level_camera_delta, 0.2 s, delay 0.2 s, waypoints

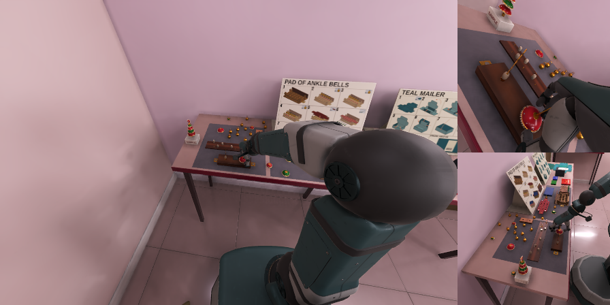R 72 553 490, 0 100 0, -19 0 98, 30, tips 16 16 107, 16 78 107, 6 44 74. Base. Camera 579, 0 72 70, 100 0 0

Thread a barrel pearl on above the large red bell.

R502427504500500500491t501508499i501491500m500500499
